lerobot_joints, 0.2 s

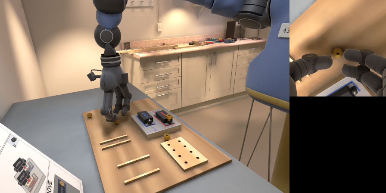R joints 120 40 -126 120 -65 11 -67, 663 -226 39, 1 0 -100, -60 -80 0, 17, tips 0 -21 159, 15 19 160, -15 18 160. Torso joints 608. Camera 749 333 319, -30 -89 -36, -94 34 -6
{"j1.pos": 119.8, "j2.pos": 39.9, "j3.pos": -126.4, "j4.pos": 120.2, "j5.pos": -65.1, "j6.pos": 10.9, "j7.pos": -67.4, "grip.pos": 11, "thumb_x.pos": 0.0, "thumb_y.pos": -20.6, "thumb_z.pos": 158.6, "index_x.pos": 15.2, "index_y.pos": 19.2, "index_z.pos": 160.5, "middle_x.pos": -15.2, "middle_y.pos": 18.3, "middle_z.pos": 159.8, "t1.pos": 608.4}

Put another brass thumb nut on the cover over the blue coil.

{"j1.pos": 119.6, "j2.pos": 39.8, "j3.pos": -126.4, "j4.pos": 120.1, "j5.pos": -65.0, "j6.pos": 10.7, "j7.pos": -67.4, "grip.pos": 11, "thumb_x.pos": 0.0, "thumb_y.pos": -21.4, "thumb_z.pos": 158.6, "index_x.pos": 15.2, "index_y.pos": 19.0, "index_z.pos": 160.5, "middle_x.pos": -15.2, "middle_y.pos": 17.9, "middle_z.pos": 159.8, "t1.pos": 608.4}
